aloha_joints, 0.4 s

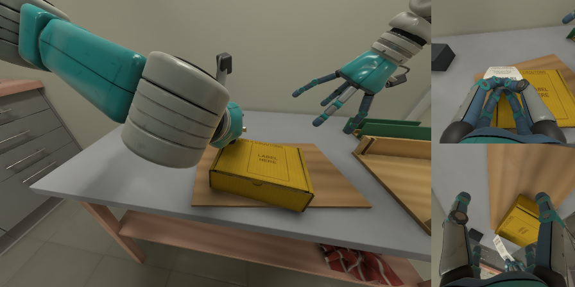R joints 108 38 -130 81 -25 30 39, 554 -124 182, 13 40 -91, -94 33 0, 126, tips 0 -73 123, 73 0 123, 0 73 123, -73 0 123. L joints 67 32 -92 124 4 -100 -118, 443 84 166, 87 -2 -49, 33 -72 61, 0, tips 0 6 123, 7 0 123, 0 -7 123, -6 0 124. Torso joints 511. Base. Head 17 35. Camera 160 26 321, 78 24 -58, 30 -96 0
[1.174, 0.553, -1.609, 2.165, 0.066, -1.745, -2.051, 0.00, 0.000, 0.006, 0.123, 0.007, 0.000, 0.123, 0.000, -0.007, 0.123, -0.006, 0.000, 0.124, 1.892, 0.662, -2.274, 1.419, -0.430, 0.528, 0.678, 1.00, 0.000, -0.073, 0.123, 0.073, 0.000, 0.123, 0.000, 0.073, 0.123, -0.073, 0.000, 0.123, 0.511, 0.000, 0.000, 0.000, 0.300, 0.619]

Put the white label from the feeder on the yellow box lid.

[1.204, 0.253, -1.560, 1.933, 0.134, -1.824, -2.065, 0.00, 0.000, -0.007, 0.115, -0.009, 0.000, 0.112, 0.001, 0.007, 0.114, 0.012, 0.000, 0.112, 1.892, 0.662, -2.273, 1.419, -0.430, 0.529, 0.678, 1.00, 0.000, -0.074, 0.123, 0.073, 0.000, 0.123, 0.000, 0.073, 0.123, -0.073, 0.000, 0.123, 0.511, 0.000, 0.000, 0.000, 0.299, 0.619]
